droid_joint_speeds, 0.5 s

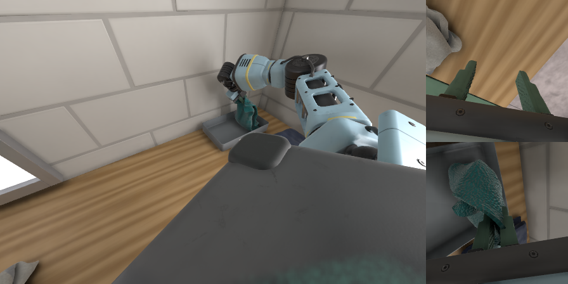R joints 125 66 -123 66 -114 88 -160, 454 -718 995, -20 -60 -78, -25 -74 63, 9. L joints 104 75 -85 130 89 -91 -36, 355 332 988, -1 0 -100, -100 2 1, 59. Torso joints 463. Base. Head -50 45. Camera 130 -62 1383, 45 -54 -71, -77 -64 0

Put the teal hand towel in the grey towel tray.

[-0.17, -0.05, 0.10, -0.01, 0.25, -0.14, 0.07, 0.95, 0.00, 0.00, 0.00, 0.00, 0.00, 0.00, 0.00, 0.46, 0.000, 0.000, 0.000, 0.000, 0.00, 0.00]
